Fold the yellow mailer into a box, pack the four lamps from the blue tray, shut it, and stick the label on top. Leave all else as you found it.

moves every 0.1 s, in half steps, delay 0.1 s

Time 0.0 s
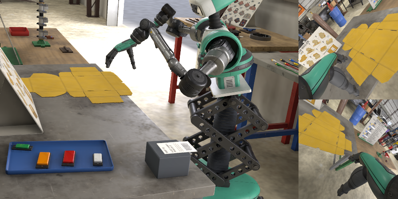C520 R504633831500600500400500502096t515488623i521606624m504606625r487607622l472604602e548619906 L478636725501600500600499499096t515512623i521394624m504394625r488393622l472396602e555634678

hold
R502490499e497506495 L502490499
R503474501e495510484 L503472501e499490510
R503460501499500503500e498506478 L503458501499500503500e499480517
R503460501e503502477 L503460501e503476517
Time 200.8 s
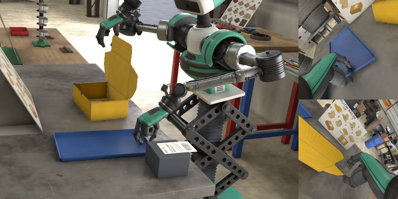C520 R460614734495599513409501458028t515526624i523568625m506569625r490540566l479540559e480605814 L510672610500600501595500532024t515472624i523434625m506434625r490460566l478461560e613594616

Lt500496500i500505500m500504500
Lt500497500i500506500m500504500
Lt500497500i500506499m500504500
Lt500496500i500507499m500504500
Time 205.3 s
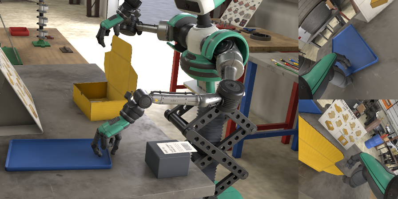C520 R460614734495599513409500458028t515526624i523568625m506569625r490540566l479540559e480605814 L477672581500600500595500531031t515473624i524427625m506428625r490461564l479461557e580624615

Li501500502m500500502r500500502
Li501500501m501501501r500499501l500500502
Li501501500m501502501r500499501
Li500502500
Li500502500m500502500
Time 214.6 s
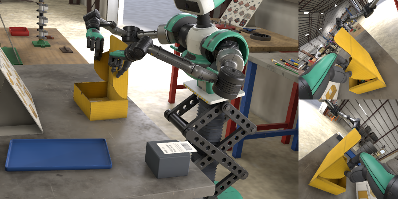C520 R450627718504594466538467413000t515542623i523553626m507554625r490543556l478542551e482620815 L476629664476594525547534419000t515458623i525447626m506446625r490457556l478458551e575612613

R484510477498468485500e476496428 L472516500514532492500
R478516476502472480500e477494418 L467522496517528485500
R473526474506478475500e480492412 L462532490518520480500
R467534476509490472500e486488415 L460544484518510475500
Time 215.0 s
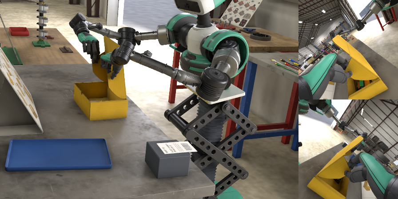C520 R446631713525592470550461422000t516542623i523554626m507554625r490543556l478542551e477619798 L470632664492591540534540415000t516458623i524447626m506446625r490457556l478458551e560616618

R461544477511502472500 L461552481516504469500
R464548482513514476500 L467556480515498467500t506466480
R469548488515524479500t507535480m498481488 L475556482513492467500
R478536495513522487500 L485544486508492474500
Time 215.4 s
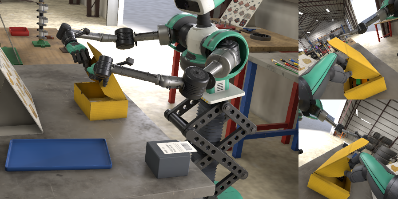C520 R439640710541588475535460415000t516542623i523553626m507554626r490543556l478542551e477618785 L463641661513585551544541420000t516457623i524447626m506446626r490457556l478458551e547618626

R489516497
R497504499501506502500 L501512497t505466481i494523488m498521487
L503508498
R500500500498502501500
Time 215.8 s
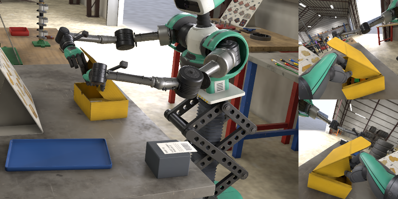C520 R438642709541588476530462413000t515542623i523553625m506555626r490543556l478542551e477618785 L463643660517584552548539421000t516457623i524447626m507446626r490457556l478458551e545619628

Rt503519492i498489495m500489494
Rt499500500i500499500m500499500
Rt500499500i500501500m500501500
Rt500499500i499501500m499502500
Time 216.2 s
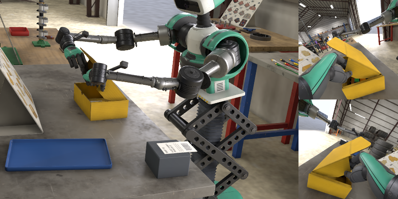C520 R438642709541588476530462413000t515540624i524554626m506556627r490543556l478542551e477618785 L463643660516584552548539421000t516457623i524447626m507446626r490457556l478458551e545619628

Rt500499499i499502499m499502499
Rt501498499i500503499m500503499
Rt501491500i500509500m500508499r500498503l500499503
Rt501483500i500514500m501512499r500497504
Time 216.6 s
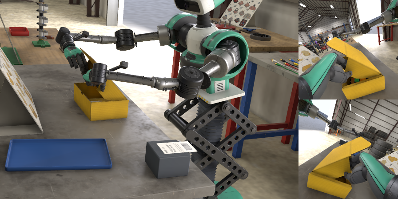C520 R438642709541588475530461413008t515536623i523558625m506560626r490543557l478541551e477618785 L463643660516584552548539421000t516457623i524447626m507446626r490457556l478458551e545619628

Rt500476500i500517500m500516500r500498507l501498506
Rt500473499i500517500m500517500l500499504 Lt505467482m497521486
Rt500481500i500518500m500517500r500500504l500500502
Rt500486500i500518500m500517500r500500502l500500502
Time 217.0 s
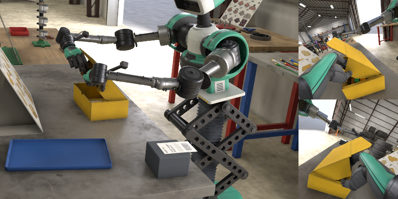C520 R438642709541588475530461413058t515507624i523580625m506580625r490540564l478540557e477619785 L463643660516584552548539421000t516458623i524447626m507446626r490457556l478458551e545619628

Rt500488501i500519500m501517500r500500502
Rt500487500i500518499m500518500
Rt500488499i500518497m500515500r500500501l501500502
Ri500513497
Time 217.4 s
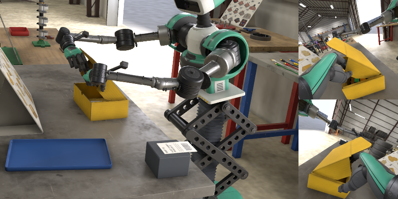C520 R438642709541588475530461413096t515492624i523604624m506602626r490540566l478539558e477619785 L463643660516584552548540421000t516458623i524447626m507446626r490457556l478458551e545619628

Rt500496499i500508496
Ri500502499 Lt504467482i495522489m497522485
hold
Ri501501499
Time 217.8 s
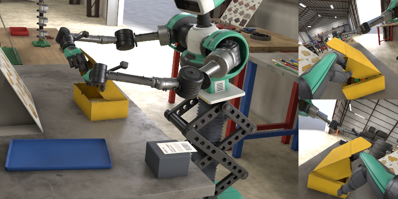C520 R438642709541588475530461413096t515488623i523607624m506606626r490540566l479539560e477618785 L463643660516584552548540421000t516458623i523447626m507446626r490457556l478458551e545619628

Ri501501499
Ri501501499 L502506499500498500500
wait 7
Ri500505498 Lt504468483m497523484
hold
hold
hold
hold
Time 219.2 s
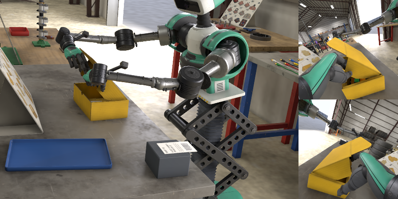C520 R438642709541588475530461413096t515488623i524605624m506606626r490540566l479539560e477618785 L463643660516584552548540422000t516458623i523447626m507446626r490457556l478458551e545619628

hold
hold
Ri500502499
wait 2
Ri501502499
hold
Li495521490m497523483
hold
Ri500503499
Ri500502499
hold
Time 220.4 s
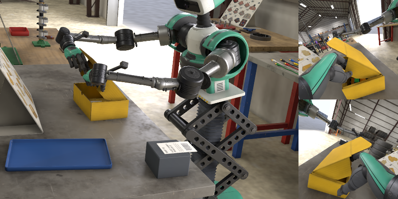C520 R438642709541588475530461413096t515488623i524605625m506606626r490540566l479539560e477618785 L463643660517583552548540422000t516458623i525447626m507446626r490457556l478458551e545619628

hold
hold
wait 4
R498498501
R499498503
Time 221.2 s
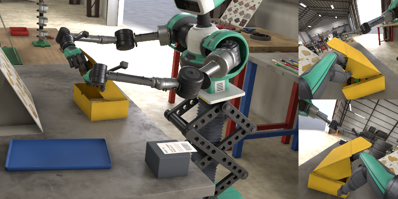C520 R438642709541588475530461413096t515488623i524602626m506606626r490540566l479539560e477618785 L463643660517583552548540422000t516458623i525447626m507446626r490457556l478458551e545619628

R494494501499502503500
R485486498499508505500
R475476494497512511500
R469470488496516512500
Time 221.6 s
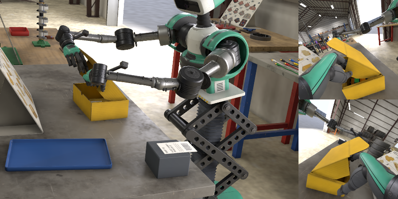C520 R434640709536589472527462412096t515488623i524602626m506606626r490540566l479539560e476617786 L463643660517583552548540422000t516458623i525447626m507446626r490457556l478458551e545619628

R468468489496516512500 Lt503469483m497524482
R465470493496518512500
R464472510497518514500
R464480533497518514500
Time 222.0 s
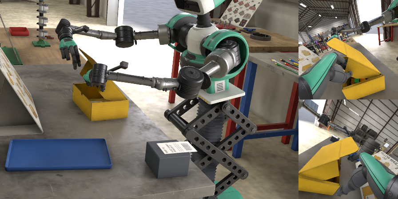C520 R427633708524591466519461410096t515488623i524602626m506606626r490540566l479539560e476615788 L463643660517583553548540422000t516458623i525447626m507446626r490457556l478458551e545619628

R466488556498518515500e501500564
R464496575499516514500
R479482571500518512500
R508456544501526506500
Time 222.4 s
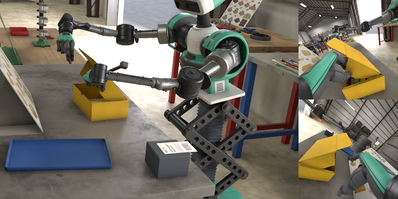C520 R419631722510592463511462408096t515488623i524602626m506606626r490540566l479539560e477615803 L463643660517583553548540422000t516458623i525447626m507446626r490457556l478458551e545619628

R533438520503532501500
R543436509504534500500
R546442503503534501500
R546450496503532501500
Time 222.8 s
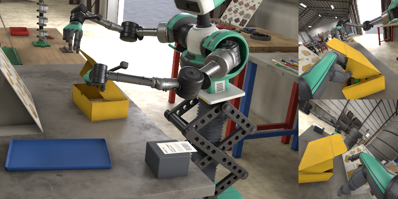C520 R427618725499593464488465407096t515488623i524602626m506606626r490540566l479539560e482613818 L463643660516583553548540422000t516458623i525447626m507447626r490457556l478458551e545619628

R551458488503532501500
R555466479503534501500e515470533
R559472469503534498500
R562478463503532498500
